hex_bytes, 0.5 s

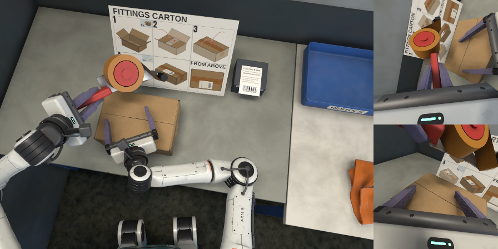R -203 875 276, -28 48 83, 95 0 32, 128. L -265 732 296, 21 66 72, 31 66 -69, 22. Base. Camera 995, 0 96 27, 100 0 0

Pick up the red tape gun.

80B80480280D800809000B9484977B80A878C8EFFF800800800
